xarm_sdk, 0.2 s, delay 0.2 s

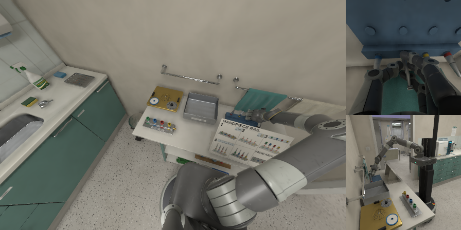R 757 -267 76, 56 11 -82, -4 99 11, 7, tips 0 -11 175, 30 0 175, 0 19 179, -30 1 175. Base. Camera 8 180 903, 54 19 -82, 33 -95 0
arm.set_servo_cartesian([756.9, -266.9, 76.0, 172.3, 34.0, 177.9])
arm.set_gripper_position(41)
arm.move_thumb(0.0, -11.4, 174.5)
arm.move_index(30.3, -0.2, 175.4)
arm.move_middle(0.0, 19.2, 179.2)
arm.move_ring(-30.3, 0.9, 175.4)
base.move(0.0, 0.0, 0.0)

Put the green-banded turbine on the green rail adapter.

arm.set_servo_cartesian([744.4, -259.4, 147.0, 172.4, 34.0, 177.9])
arm.set_gripper_position(0)
arm.move_thumb(0.0, -4.2, 171.0)
arm.move_index(30.3, -0.5, 175.2)
arm.move_middle(0.0, 9.6, 176.2)
arm.move_ring(-30.3, 0.3, 175.2)
